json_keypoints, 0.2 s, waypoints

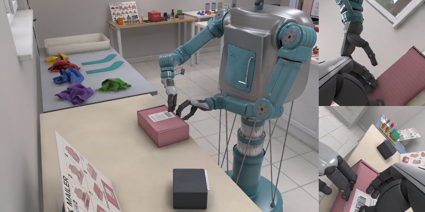R 449 -70 116, 10 -3 -99, 25 97 -1, 26, tips 15 26 124, 21 67 125, 4 68 125. L 396 -60 57, 77 0 -64, -64 -3 -77, 26, tips 15 -27 124, 22 -70 126, 4 -66 125. Base. Camera 958 1033 718, -34 -83 -44, -92 39 -3
{"right": {"points": [436.9, -65.8, 235.1, 442.8, -92.1, 115.9, 454.4, -47.4, 115.6], "thumb": [15.0, 26.1, 124.0], "index": [20.7, 67.2, 125.1], "middle": [4.3, 67.6, 125.4]}, "left": {"points": [303.5, -59.7, 134.0, 381.3, -60.9, 39.9, 410.5, -59.7, 74.9], "thumb": [15.3, -27.4, 124.1], "index": [21.9, -70.2, 125.6], "middle": [4.0, -65.7, 125.2]}, "base": [0.0, 0.0, 0.000]}

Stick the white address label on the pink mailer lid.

{"right": {"points": [438.6, -66.9, 233.6, 444.7, -92.1, 114.2, 456.7, -47.7, 114.3], "thumb": [15.4, 25.7, 124.2], "index": [20.7, 67.0, 124.8], "middle": [4.4, 67.3, 125.4]}, "left": {"points": [313.5, -57.8, 119.5, 391.1, -55.9, 26.7, 412.1, -55.6, 49.5], "thumb": [15.4, -27.4, 124.1], "index": [19.9, -39.2, 115.6], "middle": [4.6, -66.2, 124.8]}, "base": [-0.1, 0.1, 0.000]}
